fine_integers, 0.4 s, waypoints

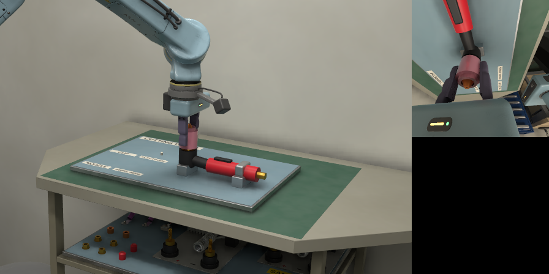R 451 -405 90, 0 -1 -100, -100 -4 0, 37. Camera -591 -971 443, 86 43 -28, 45 -89 4
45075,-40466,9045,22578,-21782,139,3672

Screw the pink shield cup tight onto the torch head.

45645,-39105,8934,11319,-29337,64,43
